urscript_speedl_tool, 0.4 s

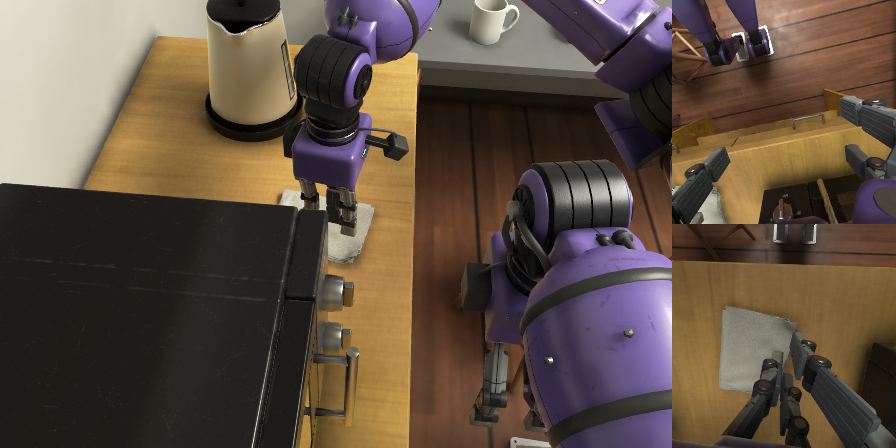R 1 669 571, 0 100 0, -28 0 -96, 5. L 182 600 312, 0 100 0, -10 0 -100, 128. Camera 756, 1 77 64, 100 -1 0

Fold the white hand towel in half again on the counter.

speedl(in_tool([0.009, -0.008, 0.006, 0.00, 0.00, -1.81]), a=5) # right
rq_move(255) # right
speedl(in_tool([0.000, 0.000, 0.000, 0.00, 0.00, 0.00]), a=5) # left
rq_move(0) # left
